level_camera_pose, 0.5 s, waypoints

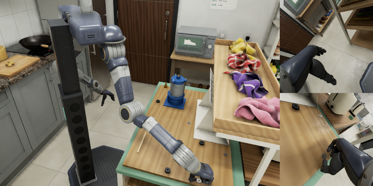R 286 831 581, 0 100 0, 98 0 21, 18, tips 17 24 106, 17 70 107, 6 43 74, -10 40 66, -21 39 59. L -251 985 1420, 0 100 0, -72 0 -70, 96, tips 15 12 123, 21 -106 124, 4 -106 125, -13 -107 122, -28 -104 102. Base. Camera 1655, 1 53 85, 100 -2 0
R571708395500600500598500521018t500500500i500500500m500500500r500500500l500500500 L437746605500600500428500430096t500500500i500500500m500500500r500500500l500500500 B500500500

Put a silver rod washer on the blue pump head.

R572711395500600500598500521018t500502500i500498500m500501499
